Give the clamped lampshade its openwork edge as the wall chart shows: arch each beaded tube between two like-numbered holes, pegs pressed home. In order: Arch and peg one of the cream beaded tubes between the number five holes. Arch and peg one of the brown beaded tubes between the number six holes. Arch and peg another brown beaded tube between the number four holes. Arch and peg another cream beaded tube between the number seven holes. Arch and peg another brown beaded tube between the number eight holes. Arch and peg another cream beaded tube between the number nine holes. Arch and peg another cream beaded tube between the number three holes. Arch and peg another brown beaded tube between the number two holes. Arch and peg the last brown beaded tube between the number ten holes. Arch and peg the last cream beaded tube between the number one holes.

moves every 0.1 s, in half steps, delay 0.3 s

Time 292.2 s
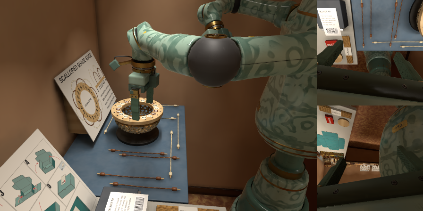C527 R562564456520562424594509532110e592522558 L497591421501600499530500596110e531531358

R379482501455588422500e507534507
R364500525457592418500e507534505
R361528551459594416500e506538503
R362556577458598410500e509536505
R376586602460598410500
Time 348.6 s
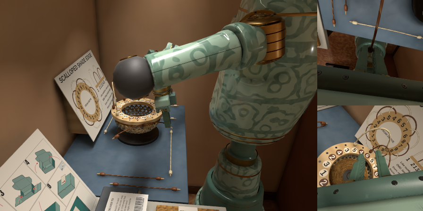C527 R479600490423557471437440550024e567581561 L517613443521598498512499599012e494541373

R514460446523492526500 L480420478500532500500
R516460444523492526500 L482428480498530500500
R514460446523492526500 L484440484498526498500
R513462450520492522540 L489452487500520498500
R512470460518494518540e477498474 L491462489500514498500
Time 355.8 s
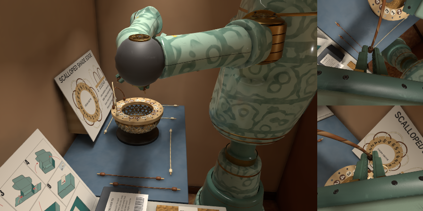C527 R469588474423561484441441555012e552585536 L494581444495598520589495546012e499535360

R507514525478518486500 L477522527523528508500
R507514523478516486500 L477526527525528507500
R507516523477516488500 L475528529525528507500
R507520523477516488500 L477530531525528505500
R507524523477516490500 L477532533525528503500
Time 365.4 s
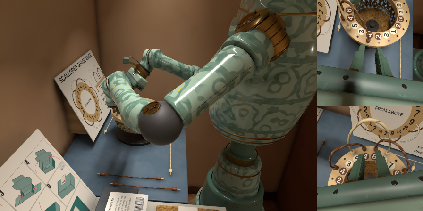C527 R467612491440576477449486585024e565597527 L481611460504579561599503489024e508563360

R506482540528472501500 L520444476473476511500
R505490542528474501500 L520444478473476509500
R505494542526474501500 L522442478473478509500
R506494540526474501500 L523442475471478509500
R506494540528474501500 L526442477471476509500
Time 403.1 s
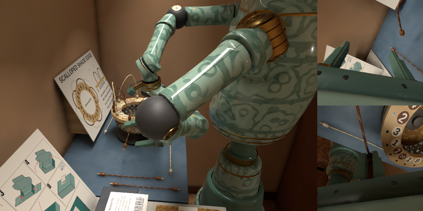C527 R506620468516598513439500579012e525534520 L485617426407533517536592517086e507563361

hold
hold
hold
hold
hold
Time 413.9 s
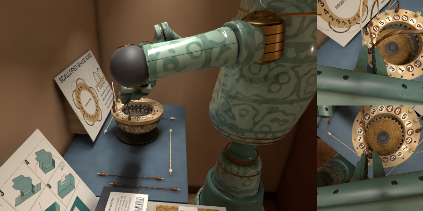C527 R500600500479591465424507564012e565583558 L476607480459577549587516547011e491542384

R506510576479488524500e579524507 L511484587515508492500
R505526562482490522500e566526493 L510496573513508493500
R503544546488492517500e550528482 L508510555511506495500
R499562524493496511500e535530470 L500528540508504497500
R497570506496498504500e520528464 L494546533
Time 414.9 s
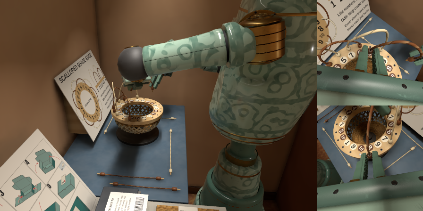C527 R500617520464570439414500551012e591596553 L477614515472571565592500539011e492551411

R500502496 L498508500
L500502498
hold
R500500498
R499502490502500502500 L504502504
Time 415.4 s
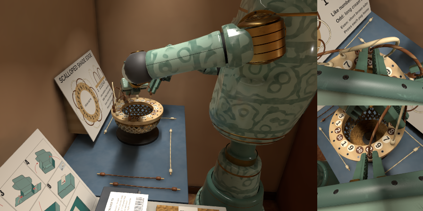C527 R498620518464571439414500551012e590597551 L475620519472571565592500540011e495554416

R498504482504500504500 L509504507
R498508486 L509506507498498498500
R499512494 L504508502
R500512500 L500508500500500500500
R500508500 L500508500
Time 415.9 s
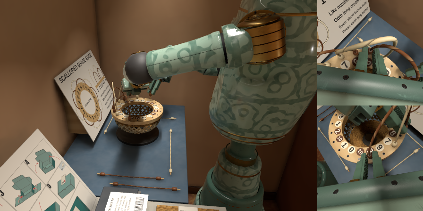C527 R498621515463571440414498551012e590598549 L476621520472572564592500540011e495555418

R502508500 L500508498
R502508500 L502508500
hold
L500504500
hold
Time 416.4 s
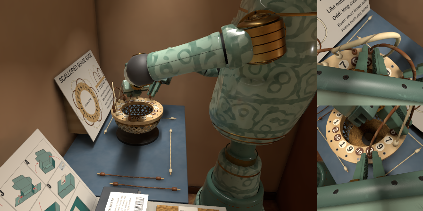C527 R498624515463571440414498551012e591599548 L476623520472571564592500540011e496557418

hold
R502506500 L500506498
R502512500 L500510498
R502514500 L500514498
R502514500502500498500 L500514498
R502516500 L500516498
R502516500 L500516498
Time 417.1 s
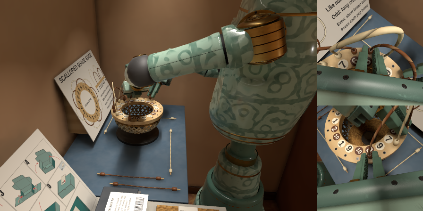C527 R498625515462571440414497551012e591599547 L476624520472571565592500540012e496558418

hold
hold
R500504500 L500502500
R500500500 L500500500
hold
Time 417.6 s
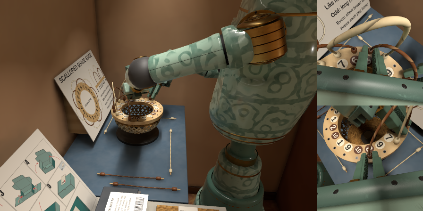C527 R498626515462571440414498551012e591599547 L476626520472571565592500540012e497559418

L500498500
hold
hold
R500500498500500500510 L500498500500500500510
R500500498500500500508 L500498500500500500509
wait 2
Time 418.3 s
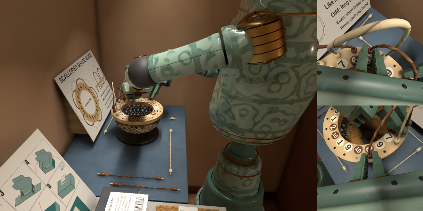C527 R498626515463571441414498551012e591599547 L476626520472572564592500540012e497558418

R507488507 L505490491
R514470521e510494517 L512472477
R519446526e507486531 L513446470
R517420522e501474546 L511420471
R512414515500498500508e493470547 L508414481500500500504
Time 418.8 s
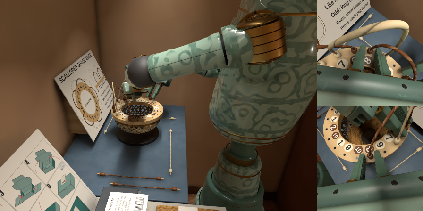C527 R499625517463571441414498551020e592599549 L476624519472572564592500540021e495557415

R507422507 L505422491
R502448500 L502450498
R500476498 L500476500
hold
hold
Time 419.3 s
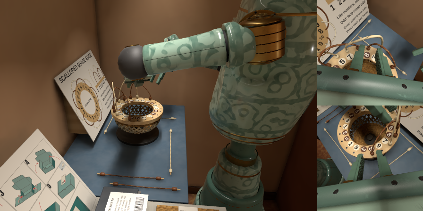C527 R502606522463572441414498551028e590592560 L479605514472571564592500540025e491546408

hold
hold
B499501503
B496503514
B492505528
L502498496 B489507542
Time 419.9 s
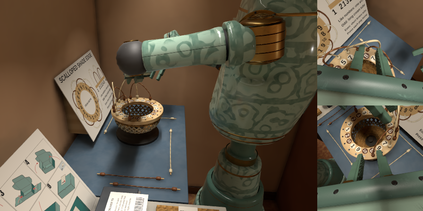C527 R502604521463571440414498551028e590592560 L478604513472572564591500540025e491545408

B485510554
B482511563
B481512569
B480513572
B479513573
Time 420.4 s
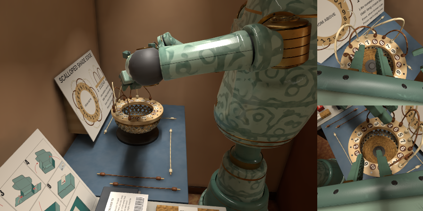C527 R497604498474572435406498535028e578592552 L475604487462572558583500555025e506545385

B480512569
B483511561
B486509552
B489507541
B493505526
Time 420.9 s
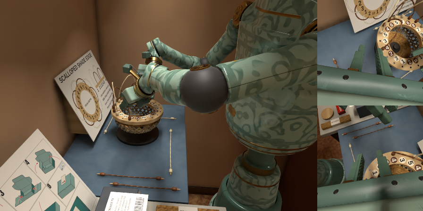C527 R498604463491572431401498510028e562592536 L480604447448571547567500575025e534545356

B497502511
hold
hold
hold
hold
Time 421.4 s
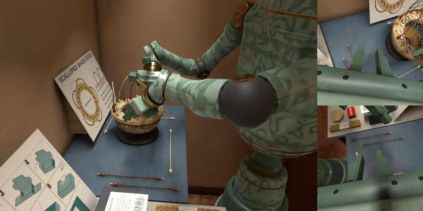C527 R500604452497572430400498502028e557592530 L483604434444571542560500580025e545545349

R505496511503506494500 L497488494494506505500
R507492525507512487500 L491478491489512509500
R508488539510518483500 L484468486481516514500
R511486547514522478500 L482462482478520518500
R514484551514524476500 L480456478476522519500
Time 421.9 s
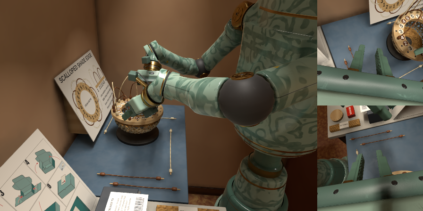C527 R500604455498573432400503507028e557590533 L482601434444571542563505577025e545543348

R514484553516524476500 L480456478476524519500
R514486553515524474500e495458543 L480458480476524519500
R514486551513524474500 L480458480476522521500
R512486551516524476500 L480456478474522521500
R514486553516524476500 L480456480476522519500
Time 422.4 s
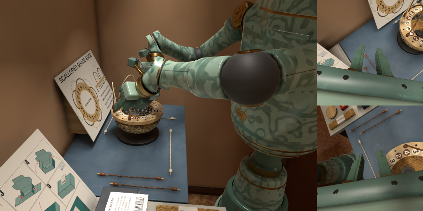C527 R503600469500582443407521530028e556579545 L476591428440570539574532559025e544532347

R514492555515524474500 L480456480476522519500
R514498555513524474500 L480458480476522519500
R514504557513524474500 L480456480476522519500
R517510561515524474500e513466527 L480456478476522519500
R517512561515524474500 L480456480476524519500
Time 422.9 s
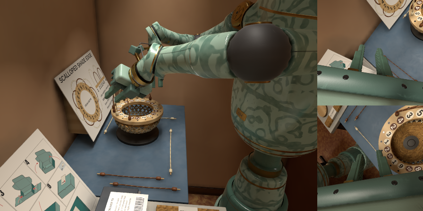C527 R506597484508589454424535554028e556566556 L471580423435566536576557532025e545521345

R516512559516524476500 L480460480476522519500e508464499
R515512561516524476500 L484464484480518516500e508468499
R517512561515524474500 L489472489485514512500e506478499
R517510561515524474500 L493484495493508507500e504486500
R516510559515524474500
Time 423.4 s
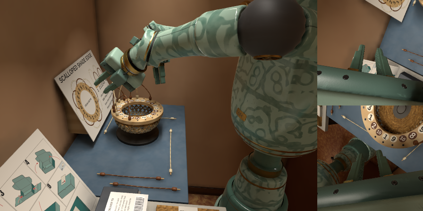C527 R510601501519591464448541575028e559556563 L465569418431563536568573503025e547512344

R516512559515524474500
R516514559515524474500
R516524553516524476500
R515534549516524476500 L502498500
R515544543515524474500
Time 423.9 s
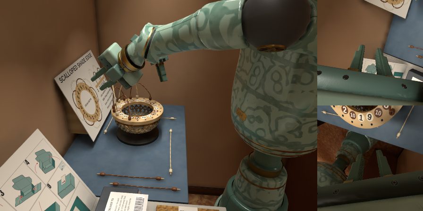C527 R515604517534589470477539589028e561549566 L464567417430562537566575498025e548510345

R514552541515524474500
R514554539516524476500
R514556539516526476500
R514554539516526476500
R514556535516524476500
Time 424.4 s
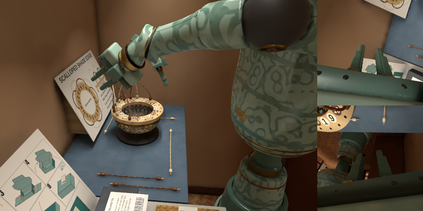C527 R518616529548584473506528596028e560552564 L464567417430562537566575498025e548510344

R511566525516522478500
R507576511514520480500
R504588496512518481500
R498596484510516485500
R498586480509514489500
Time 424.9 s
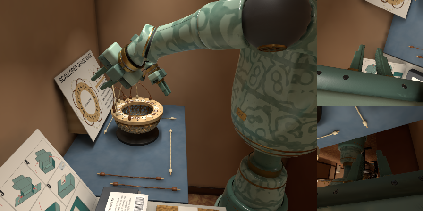C527 R521633536559575472531510594028e555562558 L464567417430562537566575499025e548510344

R498566482507510491500
R499538490
hold
R500500498500500502500
hold
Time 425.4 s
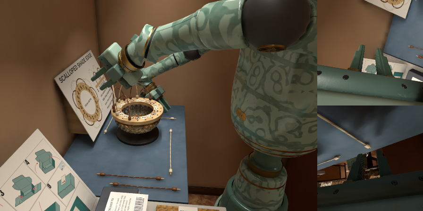C527 R521652532565570470542500591028e547575542 L464567417430562537566575499025e548510344

R500500500
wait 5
L502500498
hold
hold
hold
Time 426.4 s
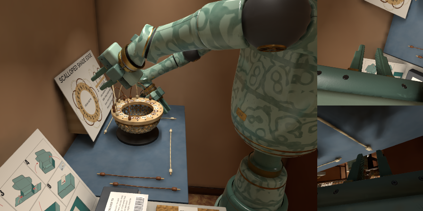C527 R521652532564570470542500591028e547575543 L464567417430562537566575499025e548510344

Re508510497
R500498500e511518493
Re513522489
R500500502e510520485
R500500502502500500500e510520483
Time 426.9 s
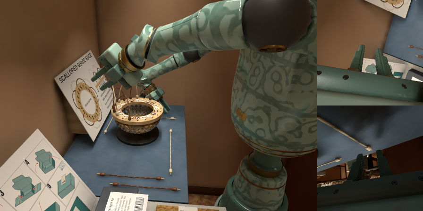C527 R521652532564570470542500591028e549577542 L464567417430562537566575499025e548510344

R500500502e510520481
Re508520481
R502500502500500500500e508520481
Re506514485
hold
